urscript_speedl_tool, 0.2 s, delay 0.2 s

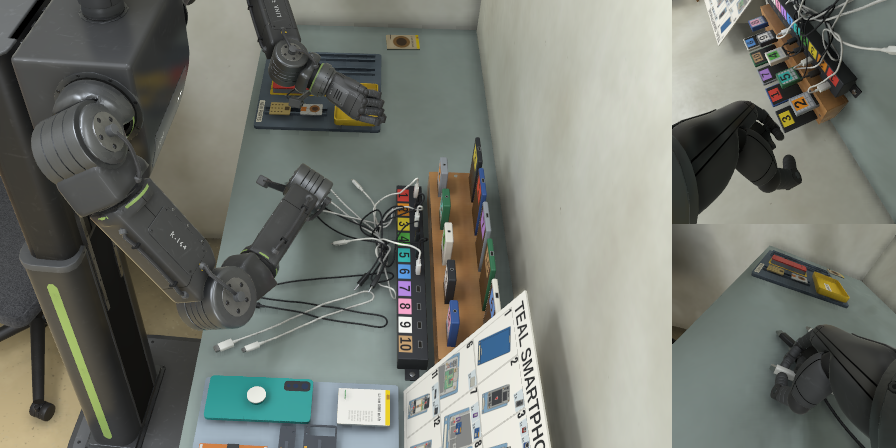R -87 1111 1152, -35 93 12, 31 0 95, 0, tips 14 30 90, 16 46 91, 5 37 58, -8 33 50, -18 33 46. L 93 944 1251, 84 42 34, -38 0 93, 13, tips 14 -22 90, 14 -57 91, 5 -36 62, -8 -34 56, -18 -33 50. Base. Camera 1109, 0 71 71, 100 0 0

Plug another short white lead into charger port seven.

speedl(in_tool([0.026, 0.000, -0.007, 0.00, 0.00, 0.00]), a=5) # right
rq_move(255) # right
set_thumb([-0.002, 0.010, -0.002]) # right
set_index([0.002, -0.012, -0.002]) # right
set_middle([0.000, 0.001, -0.005]) # right
set_ring([0.001, 0.004, -0.009]) # right
set_little([-0.002, 0.005, -0.011]) # right
speedl(in_tool([0.000, 0.000, 0.000, 0.00, 0.00, 0.00]), a=5) # left
rq_move(215) # left
set_thumb([0.000, 0.000, 0.000]) # left
set_index([0.000, 0.000, 0.000]) # left
set_middle([0.000, 0.000, 0.000]) # left
set_ring([0.000, 0.000, 0.000]) # left
set_little([0.000, 0.000, 0.000]) # left
set_base([0.000, 0.000, 0.00])
